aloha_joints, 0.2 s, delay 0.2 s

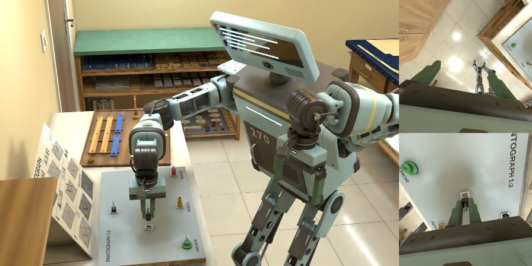R joints 103 11 -81 68 79 -93 -6, 580 -53 79, 0 0 -100, 87 -49 0, 15. L joints 1 132 34 85 128 -99 18, 452 418 389, 0 0 -100, 0 -100 0, 110. Torso joints 445. Base. Camera 1245 1063 1067, -54 -70 -47, -79 61 1
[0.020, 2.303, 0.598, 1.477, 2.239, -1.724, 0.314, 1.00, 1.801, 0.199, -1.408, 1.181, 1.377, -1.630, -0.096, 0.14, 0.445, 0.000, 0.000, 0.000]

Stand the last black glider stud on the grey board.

[0.020, 2.302, 0.597, 1.477, 2.238, -1.724, 0.314, 1.00, 1.792, 0.136, -1.487, 1.142, 1.289, -1.649, -0.062, 0.07, 0.445, 0.000, 0.000, 0.000]
